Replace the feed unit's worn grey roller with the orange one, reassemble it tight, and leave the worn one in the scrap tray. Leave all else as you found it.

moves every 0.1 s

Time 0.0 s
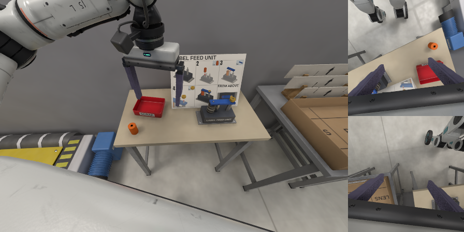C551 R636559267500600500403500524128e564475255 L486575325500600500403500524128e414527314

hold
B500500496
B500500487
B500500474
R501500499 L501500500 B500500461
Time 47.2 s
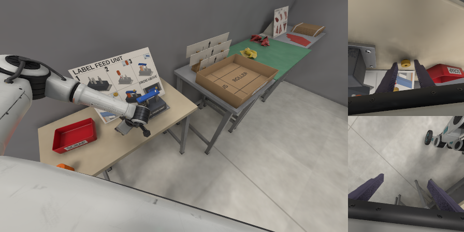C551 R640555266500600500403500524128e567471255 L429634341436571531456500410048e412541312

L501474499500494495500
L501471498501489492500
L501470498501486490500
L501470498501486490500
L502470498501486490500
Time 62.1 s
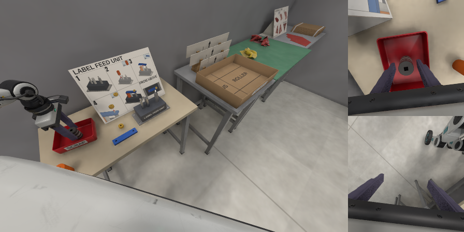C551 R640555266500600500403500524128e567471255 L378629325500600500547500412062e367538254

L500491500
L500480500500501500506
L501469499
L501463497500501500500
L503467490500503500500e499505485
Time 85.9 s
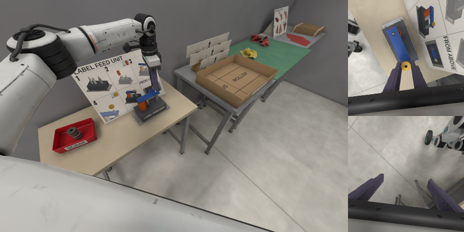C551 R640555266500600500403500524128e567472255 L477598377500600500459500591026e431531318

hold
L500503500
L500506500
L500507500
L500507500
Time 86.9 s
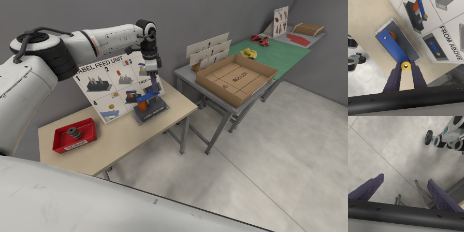C551 R640555266500600500403500524128e567472255 L477602377500600500491500600026e431532318

L500502500500552500500
L500502500501552500500
L500502500501552500500
L500502500500552500500
L500502500500552500500
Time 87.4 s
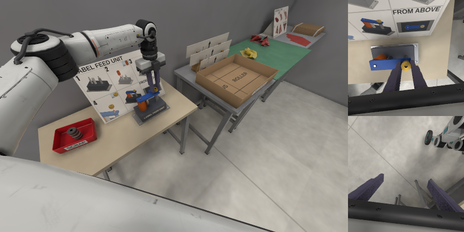C551 R640555266500600500403500524128e567472255 L477602377500600500579500561026e431533318

L500502500500552500500
L500502500500552500500
L500502500500552500500
L500502500500552500500
L500502500500552500500
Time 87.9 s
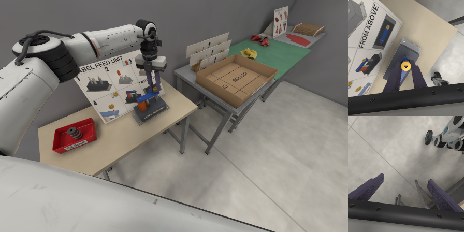C551 R640555266500600500403500524128e567472255 L477602377500600500597500476026e431534318

L500502500500552499500
L500502500500552500500
L500502500500552500500
L500502500500552500500
L500502500500552500500
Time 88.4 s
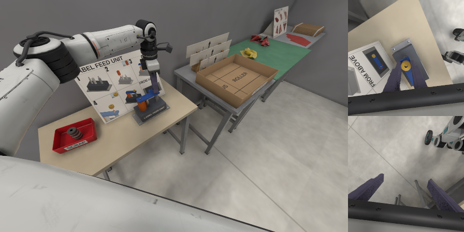C551 R640555266500600500403500524128e567472255 L477602377500600500523500403026e431534318

L500502500500552500500
L500502500500553500500
L500502500500553500500
L500502500500552500500
L500502500500552500500
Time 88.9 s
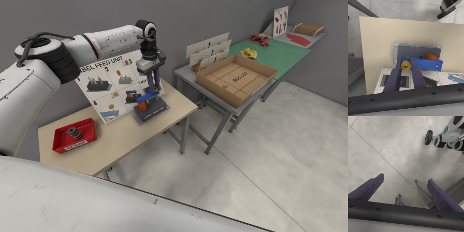C551 R640555266500600500403500524128e567472255 L477602377500600500438500422026e431535318

L500502500500552500500
L500502500500552500500
L500502500500552500500
L500502500500552500500
L500502500500548500500
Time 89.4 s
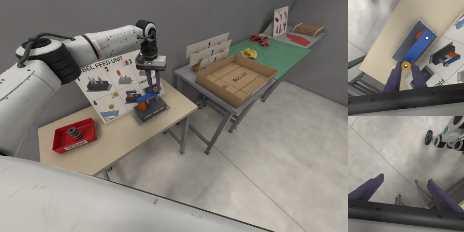C551 R640555266500600500403500524128e567472255 L477603377500600500402500520026e431535318

L500502500500530500500
hold
hold
hold
L500502500500500500515
L500502500500500500509
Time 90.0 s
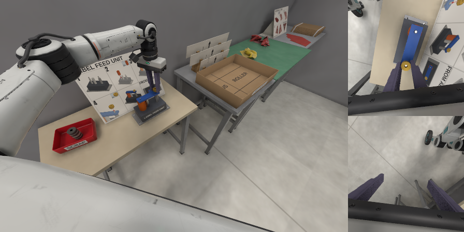C551 R640555266500600500403500524128e567472255 L477603377500600500411500545026e431535318

hold
hold
hold
hold
L500500500500488500500
L500500500500466500500e501495500
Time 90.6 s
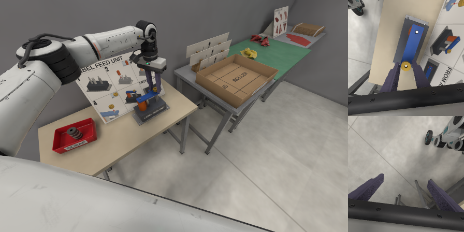C551 R640555266500600500403500524128e567472255 L477603377500600500407500538035e431536318

L500500500500451500500
L500499500500447500500
L500500500500447500500
L500500500500447500500
L500500500500446500500
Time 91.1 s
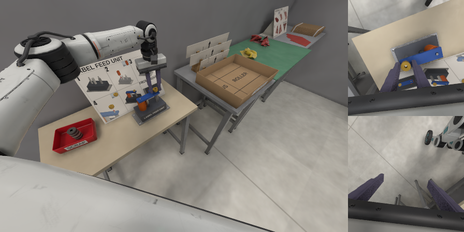C551 R640555266500600500403500524128e567472255 L477603377500600500417500444035e431534318

L500500500500446500500
L500500500500447499500
L500500500500447499500
L500499500500447500500
L501499500500447500500
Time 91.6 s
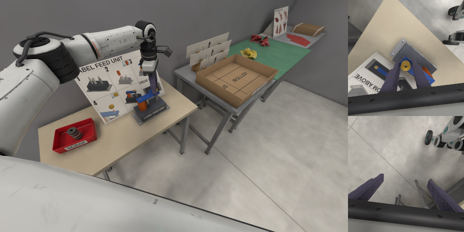C551 R640555266500600500403500524128e567472255 L477603377501600500495500400035e431534318

L500500500500447500500
L500500500500446500500
L500500500500446500500
L500500500500447500500
L500500501500447500500
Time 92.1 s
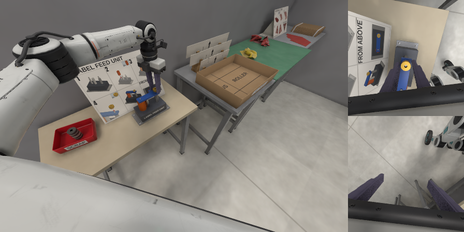C551 R640555266500600500403500524128e567472255 L477603377501600500583500445035e431534318

L500500500500447500500
L500500500500447500500
L500499500500446500500e502495501
L500499500500446500500
L500500500500447500500
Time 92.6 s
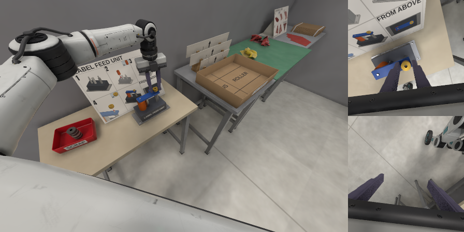C551 R641550264500600500403500525128e568467254 L480598377500600501586499551035e433528318

L499500500499447500500
L500500500499447500500
L500500500500447500500
L500500499500447500500
L500500500500446500500
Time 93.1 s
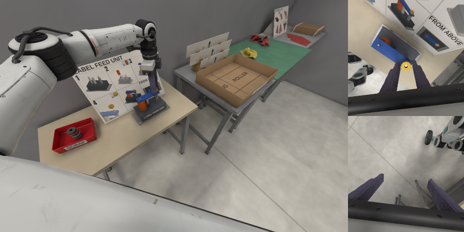C551 R641550264500600500403500525128e568467254 L480598377500600500501500600035e433528318

L500500500500446500500
L500500500499459500500
L500500500499481500500
hold
hold
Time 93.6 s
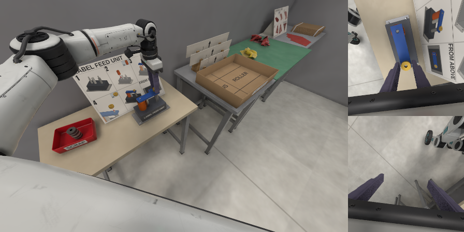C551 R641550264500600500403500525128e568467254 L480598377500600500446500584035e434528318

L500500500500500500465
hold
hold
hold
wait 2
L500500500500513500500
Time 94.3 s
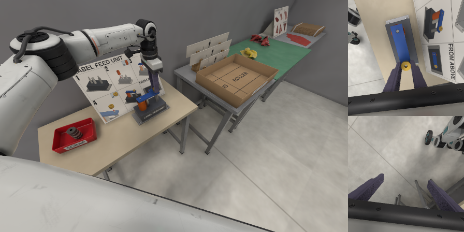C551 R641550264500600500403500525128e568467254 L480598377500600500445500584026e434528318

L500500500500535500500
L500500500500549500500
L500500500500552500500
L500500500501553500500
L500500500501554500500
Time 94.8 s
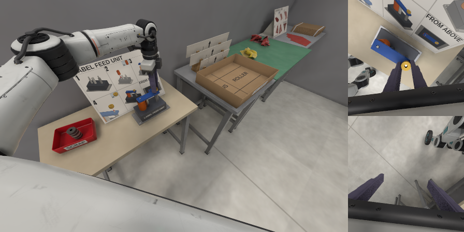C551 R641550264500600500403500525128e568467254 L480598377500600500528500596026e433528318

L500500500500554500500
L500500500500553500500
L500500500500553500500
L500500500500554499500
L500500500500554500500
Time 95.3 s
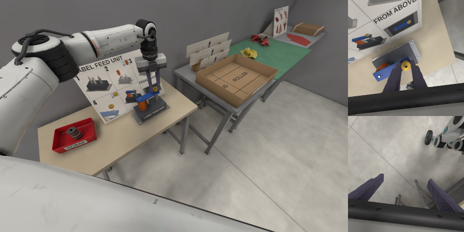C551 R641550264500600500403500525128e568467254 L480598377500600500594500535026e433529318

L500500500500553500500
L500500500500553499500
L500500500500554500500
L500500500500554500500e499497499
L500500500500553499500
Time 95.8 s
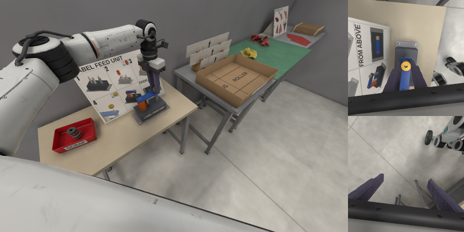C551 R641550264500600500403500525128e568467254 L480598377500600500571500430026e433529318

L500500500500553500500
L500500500500554500500
L500500500500554500500
L500500500500553500500
L500500500500553500500
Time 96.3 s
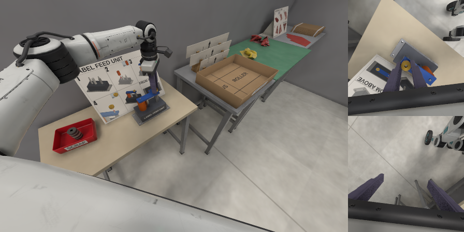C551 R640555266500600500403500524128e567472255 L477603377500600500478500402026e431535318

L500500500500554500500
L500500500500554500500
L500500500500553500500
L500500500500553500500
L500500500500554500500
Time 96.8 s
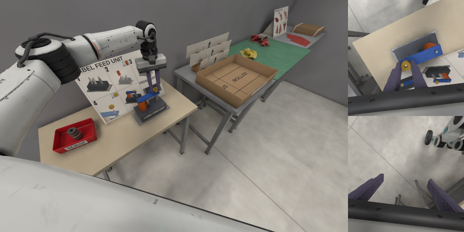C551 R640555266500600500403500524128e567472255 L477603377500600500405500469026e431535318

L500500500500554500500
L500500500500553500500
L500500500500541500515
L500500500500520500509
hold
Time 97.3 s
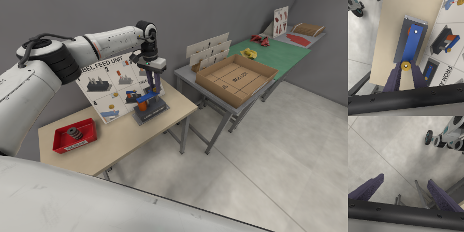C551 R640555266500600500403500524128e567472255 L477603377500600500411500546037e431535318

hold
hold
hold
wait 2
L500500500500477500500
L500500500500454500500
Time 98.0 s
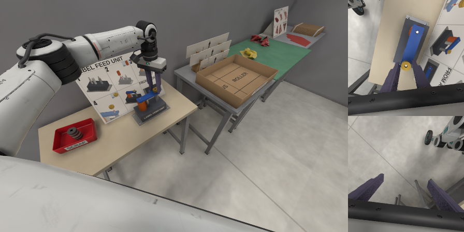C551 R640555266500600500403500524128e567472255 L477603377500600500405500533035e431535318

L500500499500447500500
L500500499500447500500
L500500500500447500500
L500500500500446500500
L500500500500446500500e501496500
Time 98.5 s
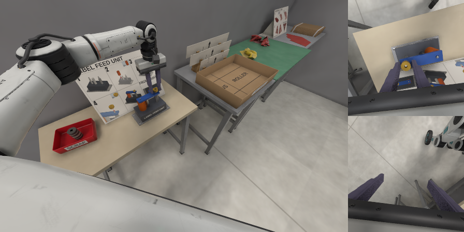C551 R640555266500600500403500524128e567472255 L477603377500600500423500436035e431536318

L500500500500447500500
L500499501500447500500
L500500500500447499500
L500500500500447499500
L500500500500447500500
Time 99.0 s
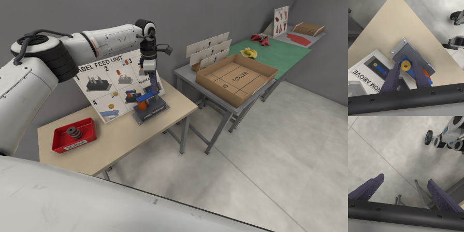C551 R641550264500600500403500525128e568467254 L480598377500600500504500400035e433529318

L500500500500446500500
L500500500500446500500
L500500500500447500500
L500500500500447500500
L500500500500447500500
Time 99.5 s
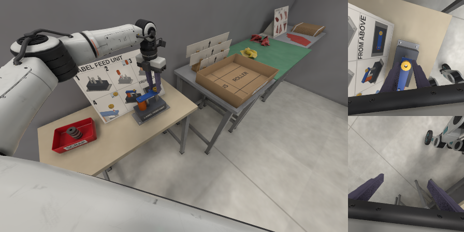C551 R641550264500600500403500525128e568467254 L480598377500600500592500461035e433529318

L500500500500447500500
L500500500500447500500
L500500500500446500500
L500500500500446500500
L500500500500447500500
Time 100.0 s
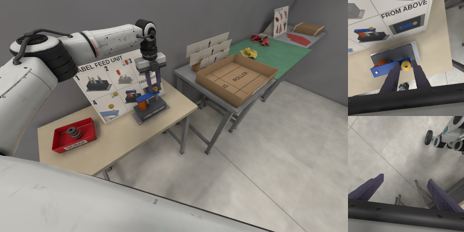C551 R641550264500600500403500525128e568467254 L480598377500600501586500550035e433529318

L500500500500447500500
L500500500499447500500e501496499
L500500500499447500500
L500500500500446501500
L500500500500446500500
